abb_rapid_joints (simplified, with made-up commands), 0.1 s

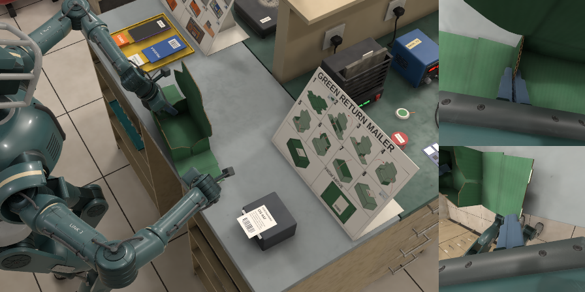R joints 110 62 -119 97 130 -61 -3, 471 -240 941, 4 57 -82, 40 -76 -51, 0. L joints 93 36 -106 111 56 -65 88, 513 96 885, 51 -10 -85, 0 -99 12, 3. Torso joints 350. Base. Camera 247 -1022 2278, 21 54 -82, 93 -38 -1
T_ROB_R: MoveAbsJ [109.8,62.4,-118.5,97.0,130.1,-60.7,-3.4], v10, fine, tool0;
T_ROB_R: g_MoveTo 0.0;
T_ROB_L: MoveAbsJ [93.1,35.6,-105.5,110.8,56.2,-64.8,87.7], v10, fine, tool0;
T_ROB_L: g_MoveTo 2.6;
Set_torso [350.0];
Set_base [0.0,0.0,0.0];

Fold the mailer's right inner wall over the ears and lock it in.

T_ROB_R: MoveAbsJ [105.5,67.8,-119.6,99.2,131.4,-51.9,4.9], v300, fine, tool0;
T_ROB_R: g_MoveTo 0.3;
T_ROB_L: MoveAbsJ [91.9,37.5,-105.1,111.0,56.5,-62.0,87.3], v80, fine, tool0;
T_ROB_L: g_MoveTo 0.3;
